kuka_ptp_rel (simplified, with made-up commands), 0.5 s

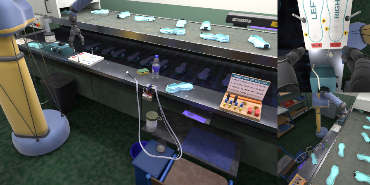R joints 82 61 -121 123 -59 -23 1, 488 -363 891, -1 0 -100, -83 55 1, 120, tips 0 -72 176, 15 70 178, -15 70 178. Torso joints 918. Base. Camera -1393 -1128 1562, 83 5 -55, 6 -100 1

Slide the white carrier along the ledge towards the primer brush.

PTP_REL {A1 -5.76, A2 -9.02, A3 -0.63, A4 -6.81, A5 5.02, A6 -2.26, A7 1.71}
GRIP(120.3)
SET_torso({t1 -1.6})
